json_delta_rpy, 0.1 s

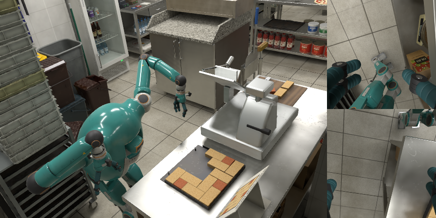R 271 -359 261, 0 0 -100, 0 100 0, 126, tips 0 -75 146, 12 74 147, -12 74 147. L 234 423 92, -5 -8 -100, 84 -54 1, 59, tips 0 39 145, 12 -37 147, -12 -37 146. Base. Camera 999 -949 1190, -45 69 -56, 87 48 -12

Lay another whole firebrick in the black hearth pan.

{"base": {"forward": 1.8, "left": 6.6, "turn_left": 0.1}}
